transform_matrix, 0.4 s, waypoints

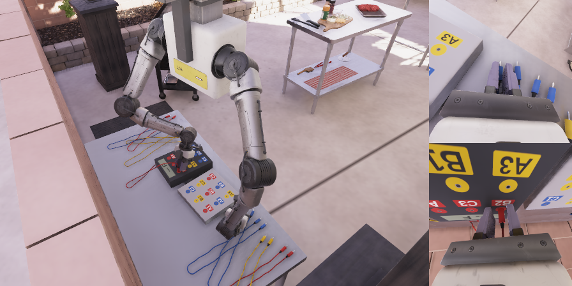R 207 8 74, 45 5 -89, -9 100 1, 26. L 154 386 22, -87 -23 -44, -25 97 0, 11. Base. Camera 768 846 1163, -50 -53 -68, -71 70 -2
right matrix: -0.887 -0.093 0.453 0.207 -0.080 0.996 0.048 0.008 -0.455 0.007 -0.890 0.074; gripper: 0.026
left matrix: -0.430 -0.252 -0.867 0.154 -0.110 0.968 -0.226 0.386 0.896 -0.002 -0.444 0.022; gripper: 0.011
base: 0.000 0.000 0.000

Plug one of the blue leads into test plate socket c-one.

right matrix: -0.919 -0.070 0.388 0.187 -0.056 0.997 0.049 0.000 -0.391 0.023 -0.920 0.113; gripper: 0.044
left matrix: -0.499 -0.222 -0.837 0.155 -0.097 0.975 -0.200 0.381 0.861 -0.018 -0.509 0.056; gripper: 0.000
